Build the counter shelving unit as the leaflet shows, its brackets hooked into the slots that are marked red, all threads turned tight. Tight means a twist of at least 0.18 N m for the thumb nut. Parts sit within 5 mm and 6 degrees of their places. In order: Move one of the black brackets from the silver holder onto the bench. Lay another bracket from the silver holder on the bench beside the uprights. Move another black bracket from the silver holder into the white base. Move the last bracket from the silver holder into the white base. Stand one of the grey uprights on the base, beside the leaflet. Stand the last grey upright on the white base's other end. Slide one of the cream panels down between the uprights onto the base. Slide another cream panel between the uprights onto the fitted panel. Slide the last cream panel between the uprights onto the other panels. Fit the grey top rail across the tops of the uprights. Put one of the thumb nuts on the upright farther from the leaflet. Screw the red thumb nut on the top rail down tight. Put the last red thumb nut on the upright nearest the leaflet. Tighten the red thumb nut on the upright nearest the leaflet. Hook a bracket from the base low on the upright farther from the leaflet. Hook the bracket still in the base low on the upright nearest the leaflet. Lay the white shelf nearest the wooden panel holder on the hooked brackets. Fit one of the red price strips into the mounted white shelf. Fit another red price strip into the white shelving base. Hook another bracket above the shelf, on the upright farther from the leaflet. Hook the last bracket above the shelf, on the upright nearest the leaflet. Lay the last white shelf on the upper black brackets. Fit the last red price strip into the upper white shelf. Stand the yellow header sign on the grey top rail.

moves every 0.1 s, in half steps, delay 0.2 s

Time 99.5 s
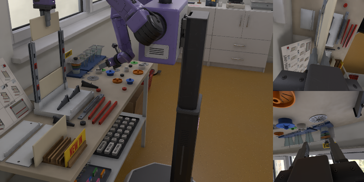C525 R453664704431551551440500420056e477554680 L392585623500600499596499472010e464526581

hold
hold
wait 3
L501498498
hold
hold
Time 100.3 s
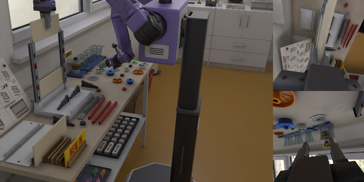C525 R453664703431551551440500420056e477554680 L392587623500600499596500472010e464526581

L502498499
L502498499
hold
L502502499
L502528499
L502558499
L500582500e495514512
